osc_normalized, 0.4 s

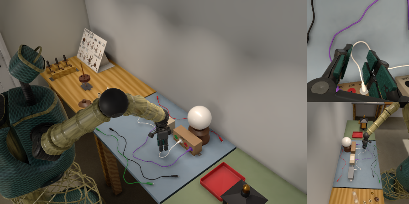R 668 -264 99, 1 1 -100, 19 98 1, 34. Camera 212 -1362 1335, 28 74 -61, 92 -39 -6

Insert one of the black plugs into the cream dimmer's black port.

[-0.065, -0.593, -0.035, 0.005, 0.000, -0.264, 0.39]
